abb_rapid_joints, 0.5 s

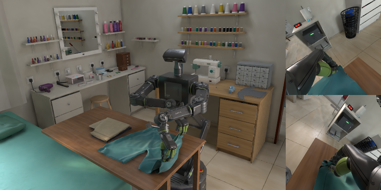R joints 81 -4 -90 97 -115 58 -154, 320 223 846, 0 0 -100, 18 98 0, 2, tips 15 29 124, 21 46 124, 2 47 125, -13 47 122, -27 49 109. L joints 91 26 -92 50 52 -82 110, 704 323 894, 28 -8 -96, -23 -97 1, 0, tips 15 -37 126, 21 -50 126, 5 -52 126, -13 -47 122, -28 -49 110. Torso joints 327. Base. Camera 1557 911 1644, -72 -61 -34, -63 78 -5
T_ROB_R: MoveAbsJ [80.7,-4.2,-89.6,97.3,-114.6,57.8,-154.1], vmax, fine, tool0;
T_ROB_R: g_MoveTo 2.1;
T_ROB_R: Set_thumb [14.6,29.2,123.8];
T_ROB_R: Set_index [20.9,46.0,124.2];
T_ROB_R: Set_middle [2.3,46.6,125.1];
T_ROB_R: Set_ring [-12.7,47.5,122.0];
T_ROB_R: Set_little [-27.4,49.0,109.5];
T_ROB_L: MoveAbsJ [90.5,26.0,-92.5,50.4,52.4,-82.3,110.4], vmax, fine, tool0;
T_ROB_L: g_MoveTo 0.0;
T_ROB_L: Set_thumb [14.5,-36.8,125.9];
T_ROB_L: Set_index [20.9,-50.4,125.6];
T_ROB_L: Set_middle [4.5,-51.7,125.9];
T_ROB_L: Set_ring [-12.7,-47.0,122.1];
T_ROB_L: Set_little [-28.1,-49.2,109.5];
Set_torso [327.2];
Set_base [0.0,0.0,0.0];

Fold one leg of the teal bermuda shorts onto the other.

T_ROB_R: MoveAbsJ [84.2,0.6,-86.4,103.6,-111.2,60.9,-152.5], vmax, fine, tool0;
T_ROB_R: g_MoveTo 0.0;
T_ROB_R: Set_thumb [18.0,56.8,113.5];
T_ROB_R: Set_index [19.1,32.2,117.5];
T_ROB_R: Set_middle [4.7,39.5,120.8];
T_ROB_R: Set_ring [-12.7,47.3,121.9];
T_ROB_R: Set_little [-27.6,49.1,109.4];
T_ROB_L: MoveAbsJ [94.3,22.1,-90.7,50.8,52.4,-87.3,109.3], vmax, fine, tool0;
T_ROB_L: Set_thumb [15.9,-55.9,119.5];
T_ROB_L: Set_index [20.0,-41.4,122.0];
T_ROB_L: Set_middle [4.0,-47.7,123.5];
T_ROB_L: Set_ring [-12.7,-47.7,121.6];
T_ROB_L: Set_little [-28.0,-49.1,109.5];
Set_base [0.0,-0.1,0.0];
